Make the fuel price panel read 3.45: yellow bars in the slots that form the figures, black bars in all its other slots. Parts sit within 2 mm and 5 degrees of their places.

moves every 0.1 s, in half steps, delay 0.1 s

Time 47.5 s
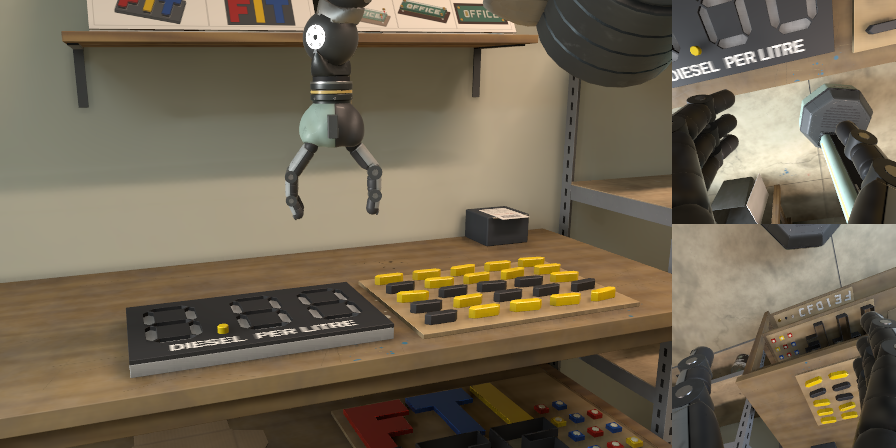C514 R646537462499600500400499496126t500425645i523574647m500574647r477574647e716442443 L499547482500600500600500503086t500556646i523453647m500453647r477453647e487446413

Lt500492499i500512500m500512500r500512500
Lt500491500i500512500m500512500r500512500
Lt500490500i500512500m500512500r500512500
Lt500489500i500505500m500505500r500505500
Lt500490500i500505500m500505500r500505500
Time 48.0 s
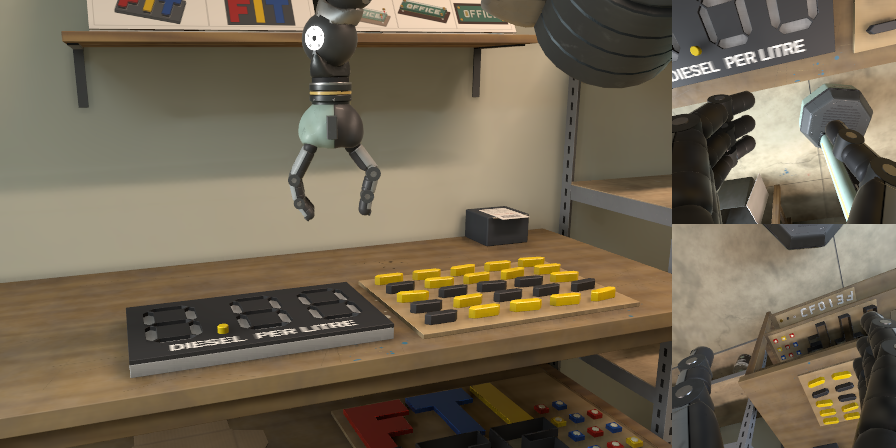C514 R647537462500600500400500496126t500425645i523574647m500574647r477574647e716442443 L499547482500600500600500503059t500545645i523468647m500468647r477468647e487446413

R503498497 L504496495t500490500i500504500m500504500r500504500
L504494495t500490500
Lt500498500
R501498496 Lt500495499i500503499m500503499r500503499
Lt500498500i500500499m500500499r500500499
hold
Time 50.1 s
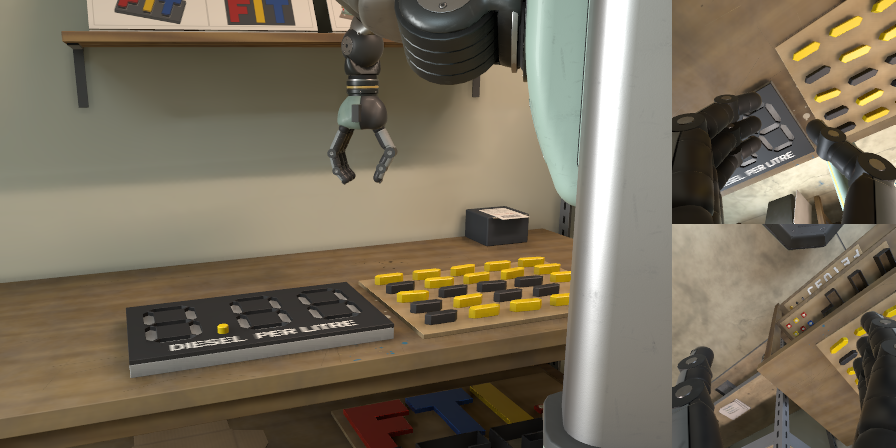C514 R647536487500600500404499528126t500425645i523574647m500574647r477574647e706442447 L513546553500600500596500471040t500530645i523472646m500472646r477472646e479445491

hold
hold
L500502502
hold
hold
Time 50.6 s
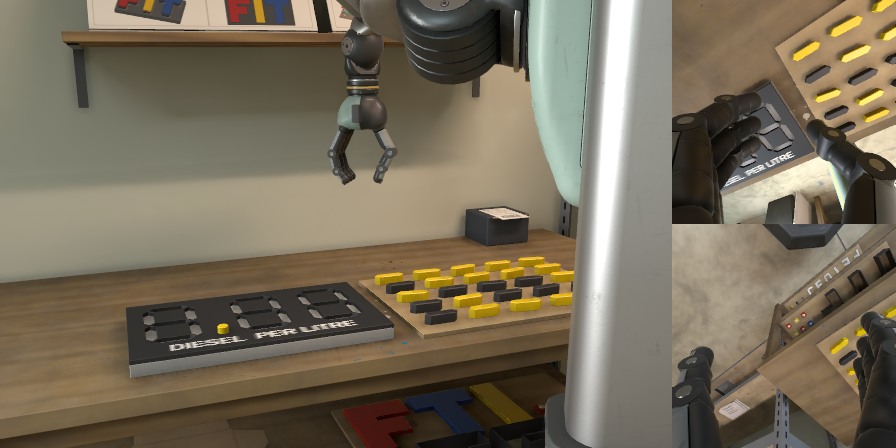C514 R647537488500600500404500528126t500425645i523574647m500574647r477574647e706442447 L513546554500600500596500471040t500530645i523472646m500472646r477472646e479446491

hold
hold
E509493
E526481
E539472
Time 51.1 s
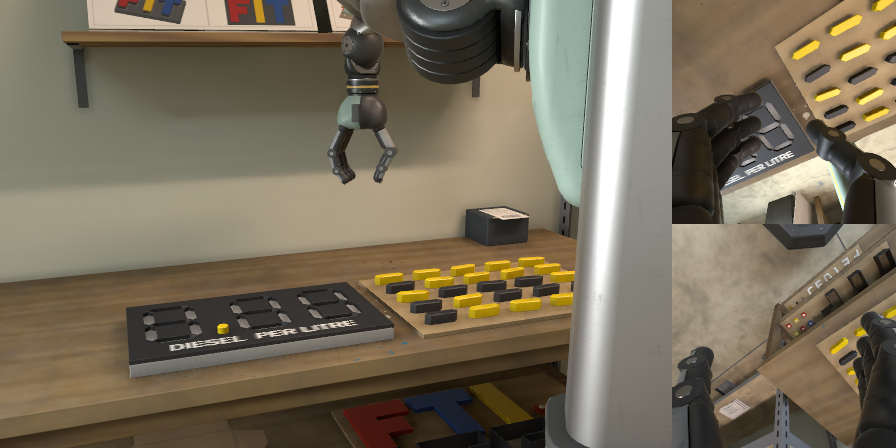C514 R647537488500600500404500528126t500425645i523574647m500574647r477574647e706442447 L513546553500600500596500471040t500530645i523472646m500472646r477472646e479445491

E535474
hold
hold
hold
hold
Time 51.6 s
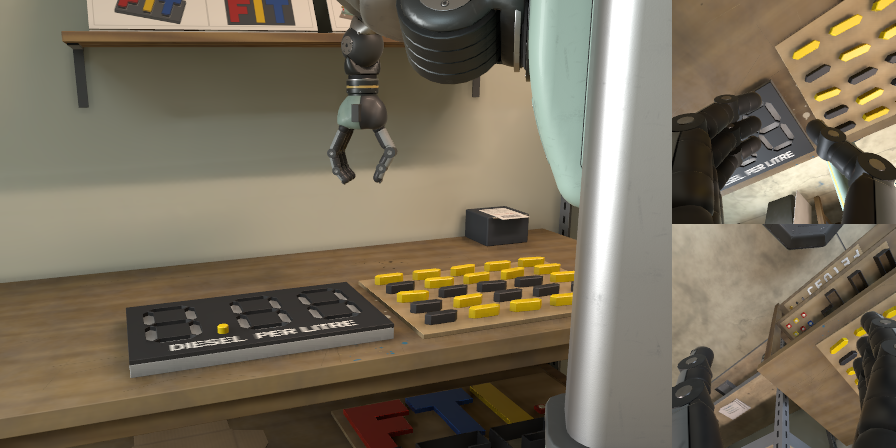C514 R647537488500600500404500528126t500425645i523574647m500574647r477574647e706442447 L513546553500600500596500471040t500530645i523472646m500472646r477472646e479445491

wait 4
L497498497500498500500
L491498496500494500500
L483496492502488500500
L477496491502484500500e488500487
L472498490502480498500e487498485
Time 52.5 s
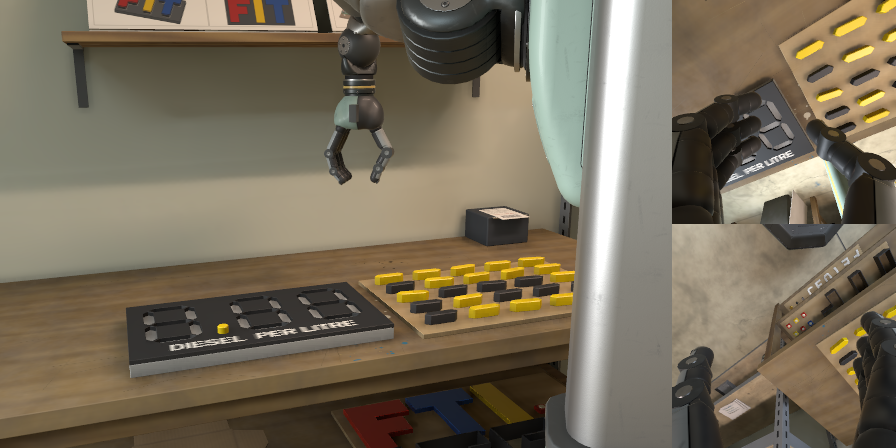C514 R647537488500600500404499528126t500425645i523574647m500574647r477574647e706442447 L510546552500600501598500479040t500530645i523472646m500472646r477472646e477446489

L466498489502476498500e481502482
L460500485502474498500e480504479
L457504481502470498500e476508477
L458506479500466498500e474510476
L458508475500462498500e473514474
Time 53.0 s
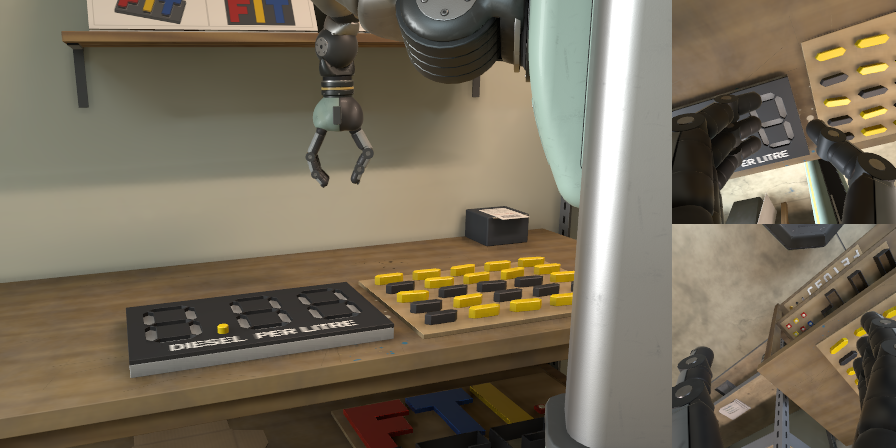C514 R647537488500600500404499528126t500425645i523574647m500574647r477574647e706442447 L500547549502600503600498502040t500530645i523472646m500472646r477472646e470448482

L459514471501460496500e470518469
L464518468499458494500e468522469
L467524464498456491500e468528469
L473530464498456491500e468532469
L484538462496454491500e469542473
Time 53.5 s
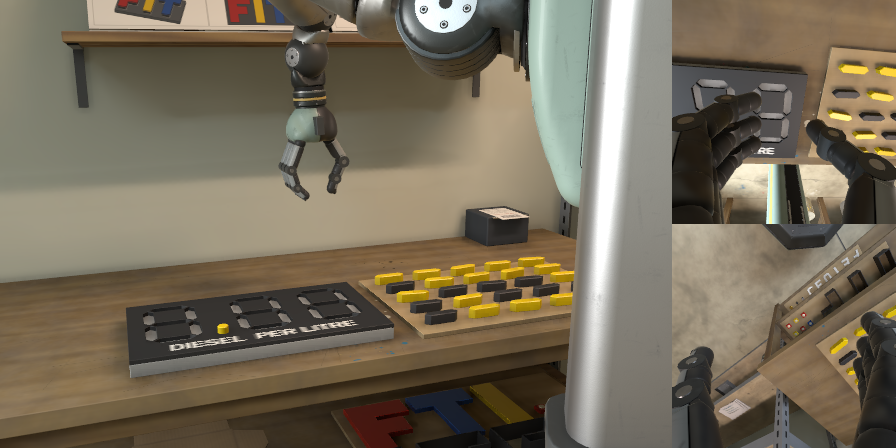C514 R647537488499600500404499528126t500425645i523574647m500574647r477574647e706442447 L489554541508600503589492545040t500530645i523472646m500472646r477472646e460455472

L494540462494454489500e472544476
L504548460492454488500e472550476
L519548461490456488500e477554483
L531552462489456485500e480562488
L542552464487458485500e483568492
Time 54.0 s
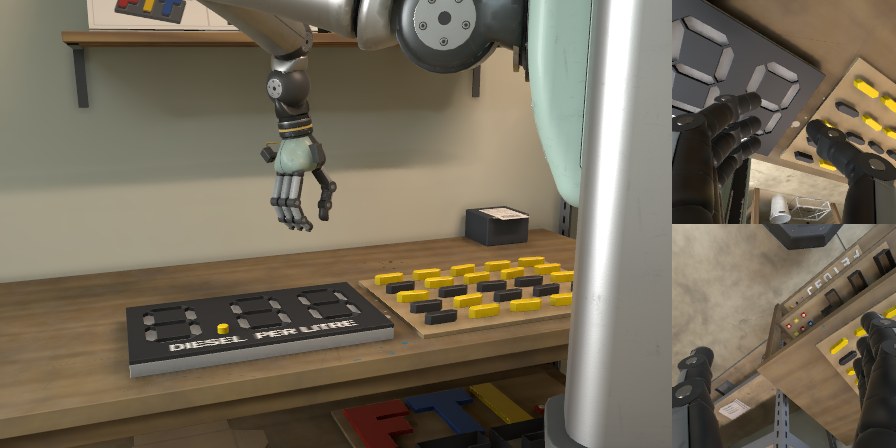C514 R647537488499600500404499528126t500425645i523574647m500574647r477574647e706442447 L490565532517598501564488576040t500530645i523472646m500472646r477472646e453469466

L557552465485460484500e486572497
L570552468484462486500e491574504
L582548472484466486500e501574515
L589542474482470488500
L598536474482472490500
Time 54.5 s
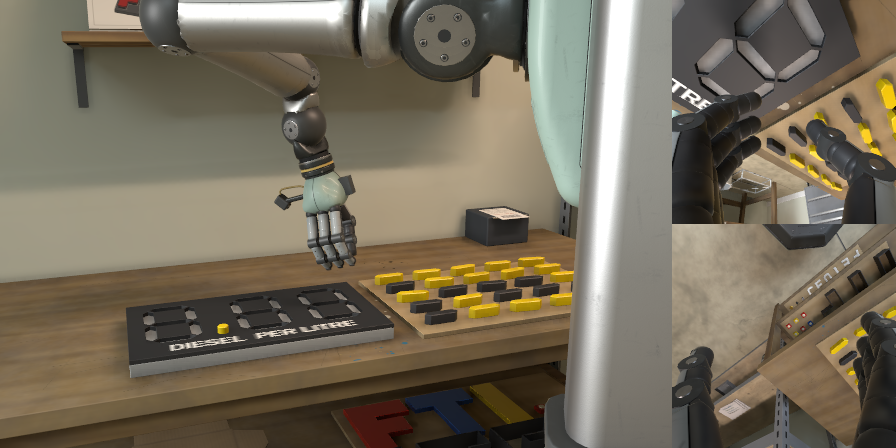C514 R647537488500600500404500528126t500425645i523574647m500574647r477574647e706442447 L511581523533594495529495596040t500530645i523472646m500472646r477472646e452487468

L599530476483476492500e517558534
L605524476483478492500e524550542
L609516478483480494500e530548549
L604512473482482498500e535542555
L595504475485486501500e539528557
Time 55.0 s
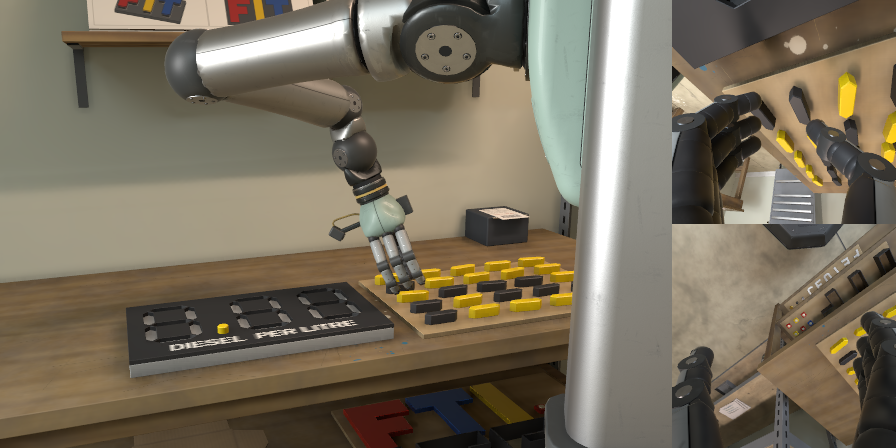C514 R647537488500600500404500528126t500425645i523574647m500574647r477574647e706442447 L536587518539591488511509599040t500530645i523472646m500472646r477472646e458501479

L591500477487488503500e542518560
L583498475489488506500e545512559
L572496477490488510500e547504559
L562494477493490513500e547498557
L551494480495492513500e546490553
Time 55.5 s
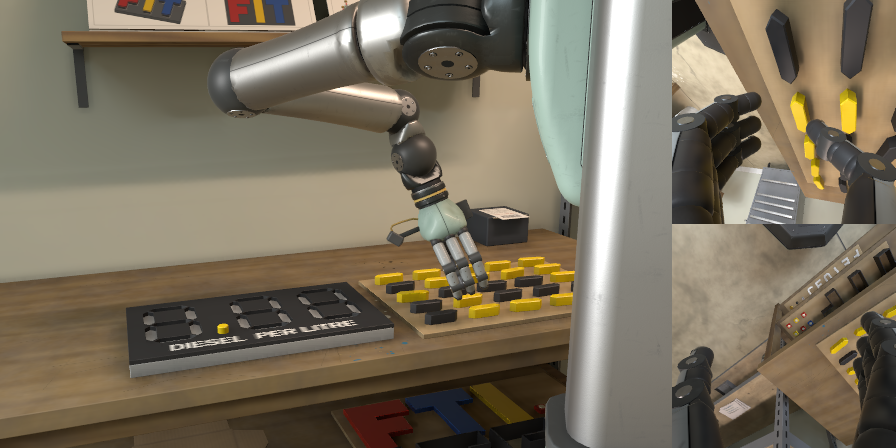C514 R647537488500600500404500528126t500425645i523574647m500574647r477574647e706442447 L558587512536592482498520598040t500530645i523472646m500472646r477472646e470503494

L541492482497492514500e548480551
L532492486501492516500e547472549
L522494490503492517500e546468545
L516492493504490517500e547468541
L509492496504490517500e543462536
